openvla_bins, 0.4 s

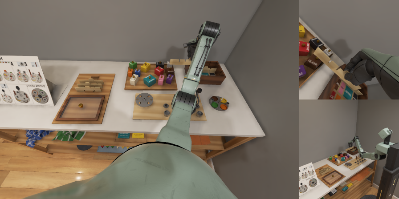R 284 -282 777, 17 55 82, -3 -83 56, 0, tips 19 47 148, 30 64 150, 8 63 150, -13 43 78. Base. Head 11 53. Camera 623, 0 -60 -80

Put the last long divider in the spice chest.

212 137 123 128 128 129 1 128 128 128 128 128 128 128 128 128 128 128 128 128 128 128 128 128
